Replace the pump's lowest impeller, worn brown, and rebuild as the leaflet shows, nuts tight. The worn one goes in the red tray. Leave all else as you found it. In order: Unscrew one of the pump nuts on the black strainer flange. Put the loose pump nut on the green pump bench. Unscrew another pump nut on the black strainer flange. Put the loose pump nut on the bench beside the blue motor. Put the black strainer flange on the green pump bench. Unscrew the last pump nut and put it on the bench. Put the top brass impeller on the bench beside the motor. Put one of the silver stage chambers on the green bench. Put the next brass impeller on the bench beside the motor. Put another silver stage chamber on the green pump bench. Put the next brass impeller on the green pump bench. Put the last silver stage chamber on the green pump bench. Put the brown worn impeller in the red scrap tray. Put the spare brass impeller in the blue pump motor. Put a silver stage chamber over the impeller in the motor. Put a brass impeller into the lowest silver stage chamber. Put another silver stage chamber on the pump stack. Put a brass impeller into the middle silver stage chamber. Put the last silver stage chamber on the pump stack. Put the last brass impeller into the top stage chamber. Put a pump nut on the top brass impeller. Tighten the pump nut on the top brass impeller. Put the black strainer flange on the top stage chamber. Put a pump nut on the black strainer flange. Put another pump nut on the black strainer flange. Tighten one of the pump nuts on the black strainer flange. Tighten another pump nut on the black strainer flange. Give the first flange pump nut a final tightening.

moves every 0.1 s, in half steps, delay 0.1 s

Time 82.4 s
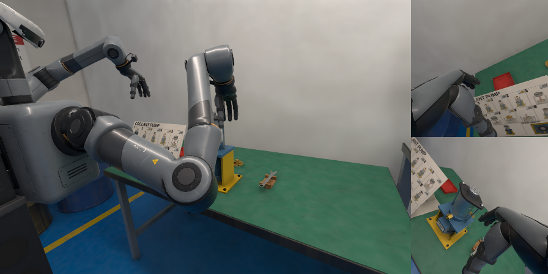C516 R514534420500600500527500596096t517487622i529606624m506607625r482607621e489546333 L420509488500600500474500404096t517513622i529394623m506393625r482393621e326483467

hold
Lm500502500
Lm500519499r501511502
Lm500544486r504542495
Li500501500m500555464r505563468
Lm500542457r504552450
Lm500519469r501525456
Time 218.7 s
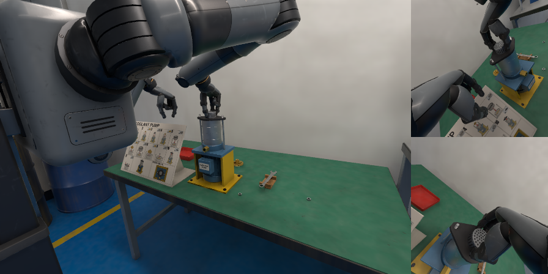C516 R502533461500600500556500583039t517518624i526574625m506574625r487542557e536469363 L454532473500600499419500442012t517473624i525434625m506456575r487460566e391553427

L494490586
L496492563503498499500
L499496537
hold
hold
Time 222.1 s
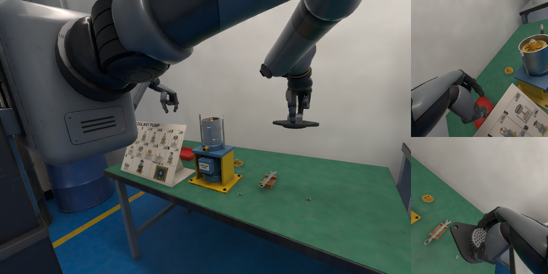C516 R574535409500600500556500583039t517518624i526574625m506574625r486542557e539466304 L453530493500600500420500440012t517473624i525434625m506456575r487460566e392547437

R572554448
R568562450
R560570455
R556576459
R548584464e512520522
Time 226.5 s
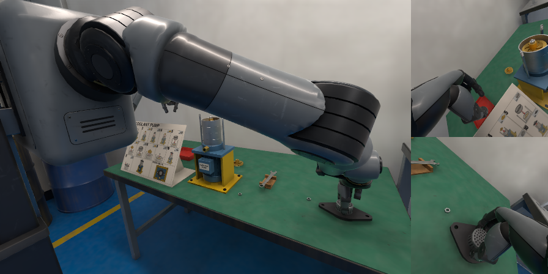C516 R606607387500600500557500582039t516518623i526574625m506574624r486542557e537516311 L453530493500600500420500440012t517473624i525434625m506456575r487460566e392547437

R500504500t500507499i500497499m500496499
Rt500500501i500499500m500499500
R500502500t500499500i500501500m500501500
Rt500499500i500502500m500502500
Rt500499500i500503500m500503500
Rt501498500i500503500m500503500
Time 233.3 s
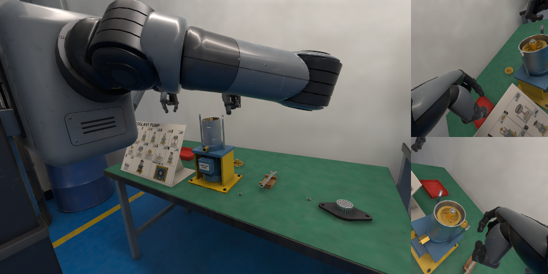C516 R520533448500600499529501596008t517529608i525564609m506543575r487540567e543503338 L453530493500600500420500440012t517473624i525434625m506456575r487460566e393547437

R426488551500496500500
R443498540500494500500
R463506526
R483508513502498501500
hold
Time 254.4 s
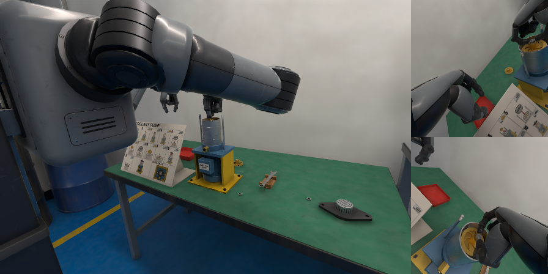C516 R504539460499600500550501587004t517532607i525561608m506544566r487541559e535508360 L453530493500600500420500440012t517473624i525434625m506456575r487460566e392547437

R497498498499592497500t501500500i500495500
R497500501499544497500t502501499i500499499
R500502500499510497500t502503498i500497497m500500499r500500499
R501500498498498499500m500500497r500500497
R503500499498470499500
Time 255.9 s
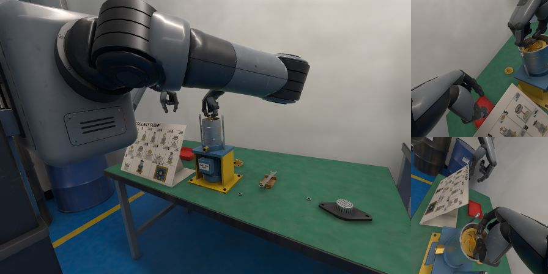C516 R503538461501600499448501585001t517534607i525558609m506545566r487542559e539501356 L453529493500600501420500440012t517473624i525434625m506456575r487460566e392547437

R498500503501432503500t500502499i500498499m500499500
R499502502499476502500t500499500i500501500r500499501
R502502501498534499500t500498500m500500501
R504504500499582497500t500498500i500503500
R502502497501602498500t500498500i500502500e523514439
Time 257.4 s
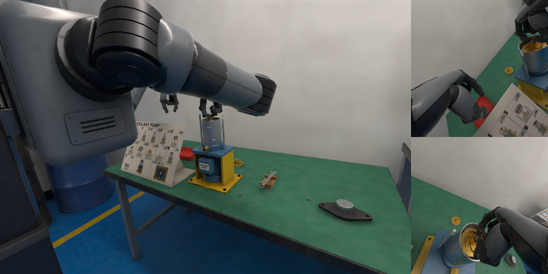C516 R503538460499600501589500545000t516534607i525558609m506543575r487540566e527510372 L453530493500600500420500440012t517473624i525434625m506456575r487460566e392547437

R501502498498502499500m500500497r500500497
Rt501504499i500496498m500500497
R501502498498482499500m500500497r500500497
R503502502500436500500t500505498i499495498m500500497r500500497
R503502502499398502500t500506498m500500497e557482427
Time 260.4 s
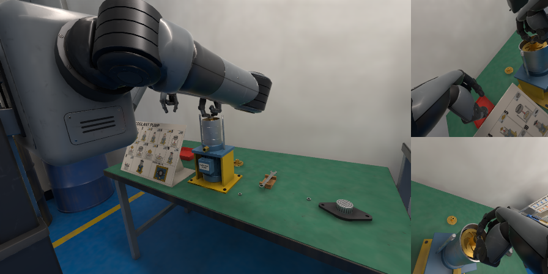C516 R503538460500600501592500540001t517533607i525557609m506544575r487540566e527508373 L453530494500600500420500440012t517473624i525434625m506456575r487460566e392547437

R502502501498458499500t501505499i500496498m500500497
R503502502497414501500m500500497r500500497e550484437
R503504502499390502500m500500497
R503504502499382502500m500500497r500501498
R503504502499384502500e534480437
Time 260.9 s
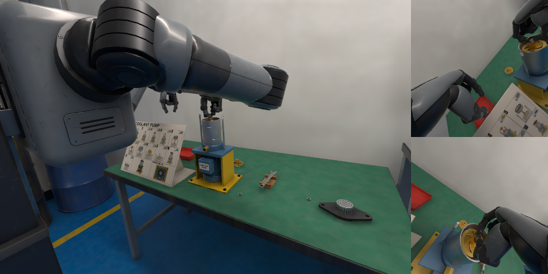C516 R503538460500600500558500581000t517534607i525557609m506544570r487540562e534506363 L453530493500600500420500440012t517473624i525434625m506456575r487460566e392547437

R501504503499386502500
R501504503499390502500e516462482
R501504503501394503500
R501504503501398503500
R499502502499398502500
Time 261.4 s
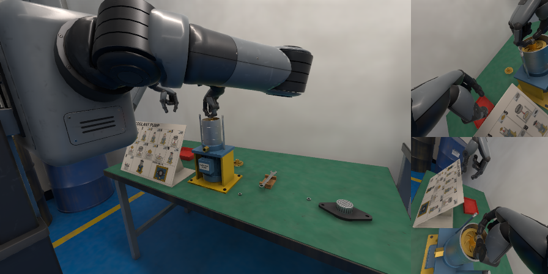C516 R503538461501600500459501591000t517534607i525558609m506544569r487541561e540498355 L453529493500600501420500440012t517473624i525434625m506456575r487460566e392547437

R498502503499406502500t500502499i500497499
R498502503501442503500t500501500i500499500
R499502502501488503500t500499500i500501500
R503502499500542500500t500499500i500502500
R504504498499584497500t500498500i500503500
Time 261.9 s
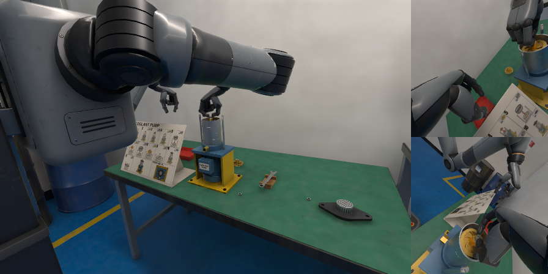C516 R503538462500600500415500552001t517533607i525557609m506544569r487541561e536498364 L453530493500600500420500440012t517473624i525434625m506456575r487460566e392547437

R502502497500600500500
R499500497502600501500e507536462
R501500498503602499500
R501500498501608498500
R499498497501612498500
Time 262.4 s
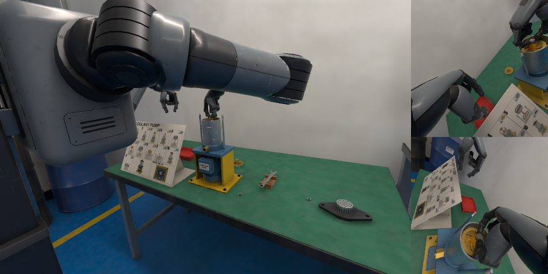C516 R504538461500600499484501599004t517532607i525561609m506544568r487541561e539502354 L453530493500600500420500440012t517473624i525434625m506456575r487460566e392547437

R499498497502618497500i500501500m500500503r500499503
R499498497502620497500t500506500i500496500m500500506r500499506
R497498498501620498500i500495500m500500506
R497498498499600497500t500501500r500500503
R497498501499554497500t501501499i500499499
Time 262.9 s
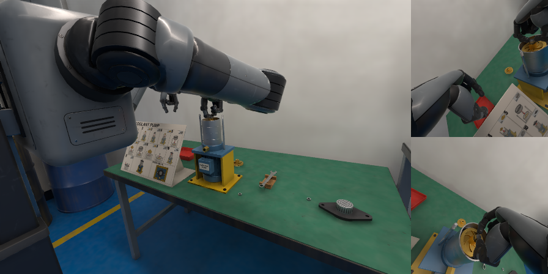C516 R504538460499600500580501560001t516534608i525558609m506544574r487540566e530509368 L453529493500600501420500440012t517473624i525434625m506456575r487460566e392547437

R500500500499518497500t502503498i500498498m500500498r500500498
Rm500500497r500500497
Rt501504499i500497499
R500500500498482499500m500500497r500500497
R501502503497436501500i500496498m500500497r500500497
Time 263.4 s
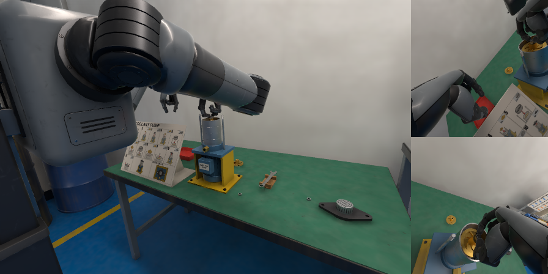C516 R503538460500600500592500538001t517534607i525558609m506544572r487540564e525510374 L453530493500600500420500440012t517473624i525434625m506456575r487460566e392547437

R503504502499398502500i500497499m500500497r500500497e558482425
R504504500499384502500i500497498m500500497r500500497
R503504502499382502500m500500497r500501498
R502504504499382502500
R501504503501386503500e523466467
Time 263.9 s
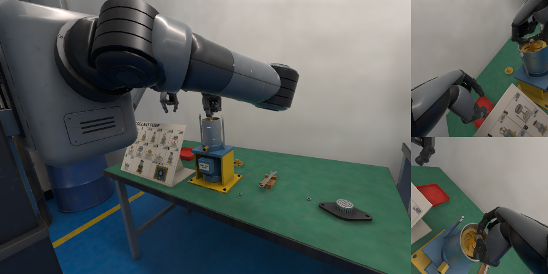C516 R503538461501600499530501595000t517534607i525558608m506544568r487540560e537505358 L453529493500600500420500440012t517473624i525434625m506456575r487460566e392547437

R501504503501392503500m500500501
R501502503499396502500r500500501
R500502504499396502500
R498502503501398503500m500500501
R498500503501422503500t500502499i500498499
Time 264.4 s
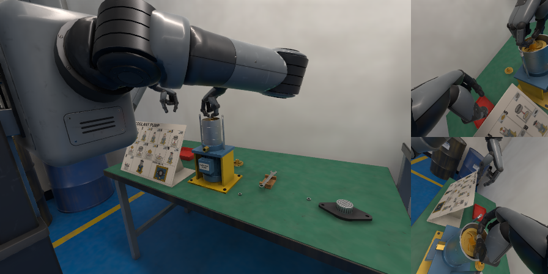C516 R503538461501600499435501576000t517534607i525558608m506544568r487541560e538499358 L453529493500600501420500440012t517473624i525434625m506456575r487460566e392547437

R498502503499462502500t499500500i500501500m500500499r500500499
R499502502499516502500t500499500m500500499
R501502498500568500500t500498500i500502500
R504504498500594500500i500502500
R502500497500600500500
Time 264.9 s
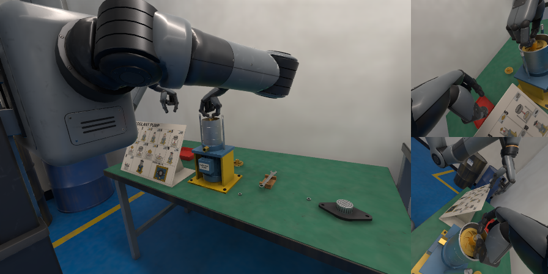C516 R503538462501600499427501568002t517533607i525559608m506544567r487541560e538499360 L453530494500600500420500440012t517473624i525434625m506456575r487460566e392547437

R500500496501600498500e508512472
R499500497503604499500
R499500497503608499500
R499500497501612498500m500500501r500500501
R499500497502616497500t500501501i500500501m500500508r500499507
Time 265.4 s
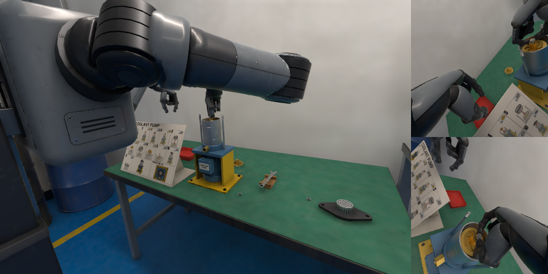C516 R504538460499600499514501599004t517532607i525561608m506544567r487541559e539502355 L453530493500600500420500440012t517473624i525434625m506456575r487460566e392547437

R498498499502618497500t500505501i500496501
R497498498501618498500t500505500
R497498498499582497500t501500500i500495500
R497500501498534496500t501501499i500499499
Rt502503498i500496497m500500498r500500499
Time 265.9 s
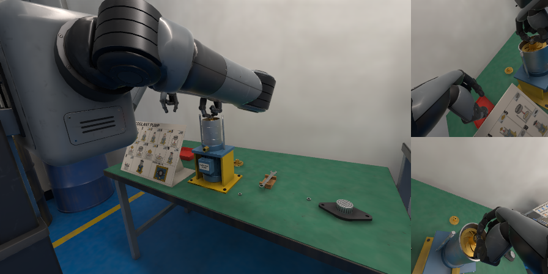C516 R503538460499600501590500543000t516534608i525558610m506544575r487540566e527508372 L453530493500600500420500440012t517473624i525434625m506456575r487460566e392547437

R501500498500496500500t501505498m500500497r500500497
R502500501500462500500e526488473
R502502504498418499500m500500497r500500497
R503502502499392502500m500500497r500500497
R503502502499384502500m500500497e547480423
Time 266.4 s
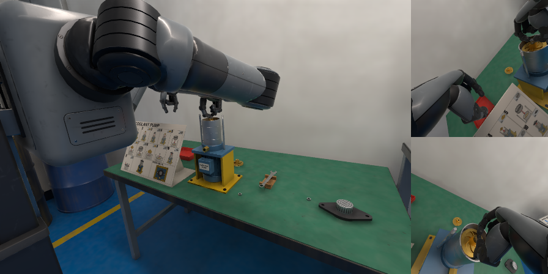C516 R503538460501600500576500565000t516534608i525557608m506544572r487540563e532506367 L453530493500600500420500440012t517473624i525434625m506456575r487460566e392547437

R501502503499382502500m500500497r500501498
R501502503499386502500m500500497
R501502503501392503500m500500499e515466479
R499502502501396503500
R499502502501400503500
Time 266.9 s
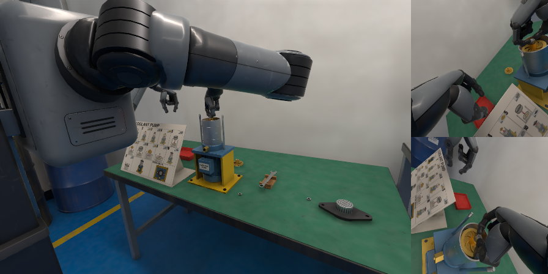C516 R503538461501600499480501598000t517534607i525558608m506544567r487541560e540499354 L453529493500600500420500440012t517473624i525434625m506456575r487460566e392547437

R498502503499400502500m500500501
R496500502499402502500t501503499i500497499
R496500502501434503500t500501500i500499500
R499500502501478503500t500499500i500501500m500500499
R501502498500532500500t500499500i500502500
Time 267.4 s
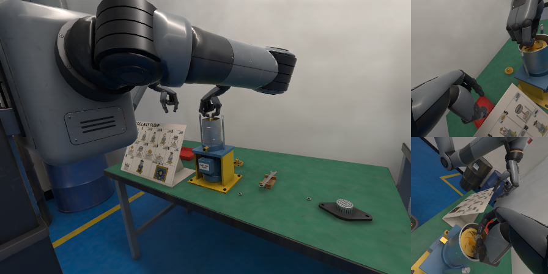C516 R503538462500600500414500552000t517534608i525557609m506544569r487541560e536497364 L453530494500600500420500440012t517473624i525434625m506456575r487460566e392547437

R502504497498578499500t499498500i500503500
R502502497500598500500t500498500
R500500496501600498500e511528460
R501500498501602498500e498544480
R501500498503608499500
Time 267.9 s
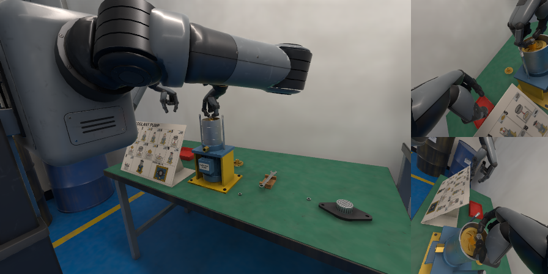C516 R504538461501600499462501592004t517532607i525561609m506544568r487541560e540499355 L453529493500600500420500440012t517473624i525434625m506456575r487460566e392547437

R501500498503612499500
R499498497501616498500m500500503r500499503
R498498496502618497500t501504500i500497500m500500507r500499506
R497498498502618497500t500506500i499495500m500500507
R497498498499608497500t500505500
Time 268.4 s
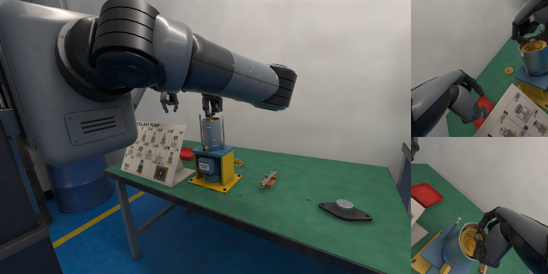C516 R504538460499600500561501579003t517532607i525560609m506544571r487540563e534507363 L453529493500600500420500440012t517473624i525434625m506456575r487460566e393547437

R498498499499566497500t501501499i500500499
Rt502502498i500498498m500500498r500500499
R501502498m500500497r500500497
Rt501504499i500497499
Ri500496499m500500497r500500497
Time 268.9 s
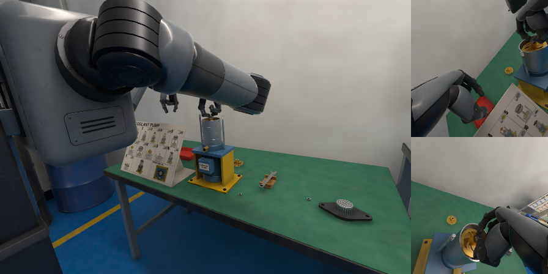C516 R503538460500600501592500539001t517534607i525558608m506544573r487540565e526509373 L453530493500600500420500440012t517473624i525434625m506456575r487460566e392547437

Ri500496498m500500497r500500497
R502502501498470499500t501506498i500495498m500500497e520490479
R503502502497422501500i500494497m500500497r500500497
R503504502499392502500m500500497r500501498
R503504502499382502500e551482421
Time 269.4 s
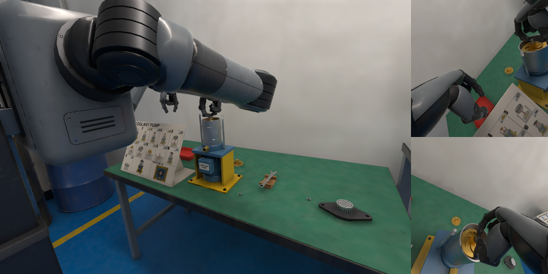C516 R503538460500600499578500562000t517534607i525558609m506544569r487540561e530507368 L453530494500600500420500440012t517473624i525434625m506456575r487460566e392547437

R502504504499382502500r500501499
R502504504499384502500t501507497
R501504503501388503500e519464472
R501504503501394503500t501508497i499493497m500500499r500501499
R501504503499396502500
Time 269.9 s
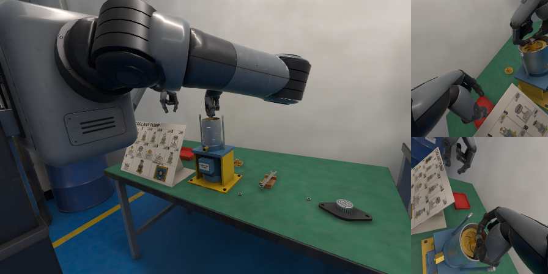C516 R503537461500600499482501598000t517534607i525558608m506544567r487541559e540501354 L453529493500600500420500440012t517473624i525434625m506456575r487460566e392547437

R498502503499396502500t502509496i500492496m500501498
R498502503501400503500t501507497i499493497
R498504503501432503500t501503499i500497499m500500501
R499506502502478501500t500499500i500501500m500499501
R502506501501534498500t500499500i500502500
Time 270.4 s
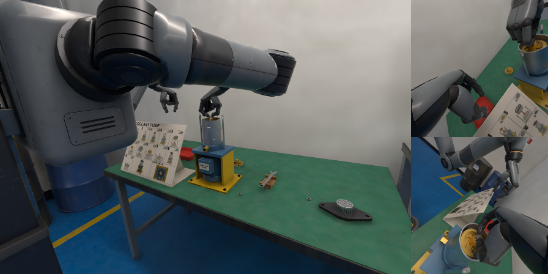C516 R503538461500600500414500551000t517534607i525558609m506545565r487542558e535498365 L453530493500600501420500440012t517473624i525434625m506456575r487460566e392547437

R504508500498578499500t500498500i500503500
R504506498500598500500
R499500497503600499500e510530457
R498500496503600499500e497546477
R499500497503606499500
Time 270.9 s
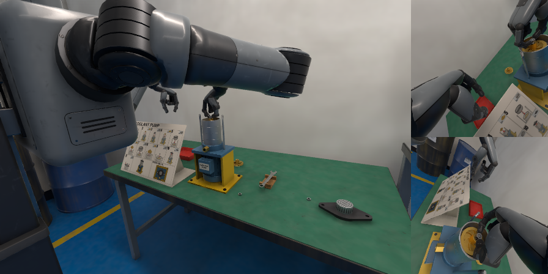C516 R504539461500600499462501593004t517532607i525561609m506544566r487542558e540500355 L453529493500600500420500440012t517473624i525434625m506456575r487460566e392547437

R501498498501612498500
R499498497501618498500m500500502r500499502
R497498498502620497500t501504500i500497500m500500509r500498509
R497498498502620497500t500506500i499495500
R497498498502608497500t501500500
